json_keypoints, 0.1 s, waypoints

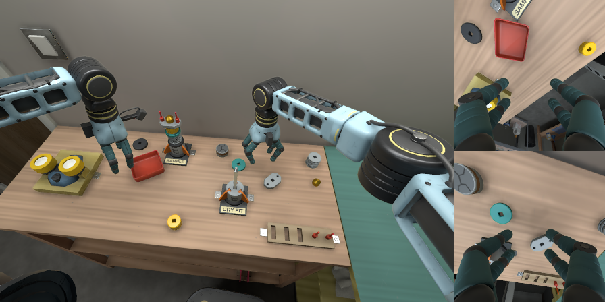R 544 -33 936, -13 -4 -99, 31 -95 0, 50, tips 18 -33 131, 19 33 131, -19 33 131, -19 -33 131. L 413 354 1025, -14 13 -98, -70 -71 1, 63, tips 19 40 131, 19 -40 131, -19 -40 131, -19 40 131. Base. Camera 129 14 1481, 60 9 -79, 15 -99 0
{"right": {"points": [559.1, -28.3, 1054.5, 533.1, 0.4, 935.7, 554.7, -66.1, 935.4], "thumb": [18.5, -33.3, 131.1], "index": [18.6, 32.8, 131.0], "middle": [-18.6, 33.1, 130.6], "ring": [-18.6, -33.0, 130.7]}, "left": {"points": [429.8, 338.8, 1142.6, 383.6, 324.5, 1025.1, 441.8, 383.9, 1024.5], "thumb": [18.6, 39.8, 131.1], "index": [18.6, -39.5, 131.4], "middle": [-18.6, -39.5, 131.4], "ring": [-18.6, 39.7, 131.3]}, "base": [0.0, 0.0, 0.000]}

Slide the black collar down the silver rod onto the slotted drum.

{"right": {"points": [574.1, -92.9, 1060.0, 546.9, -66.9, 940.7, 578.1, -130.2, 940.6], "thumb": [18.5, -33.8, 130.9], "index": [18.6, 33.4, 131.0], "middle": [-18.6, 33.7, 130.6], "ring": [-18.6, -33.6, 130.8]}, "left": {"points": [468.8, 342.4, 1120.8, 419.8, 362.7, 1006.2, 494.1, 389.2, 1006.3], "thumb": [18.6, 40.8, 131.1], "index": [18.6, -41.5, 131.4], "middle": [-18.6, -41.5, 131.4], "ring": [-18.6, 40.7, 131.3]}, "base": [-0.4, -0.4, 0.000]}
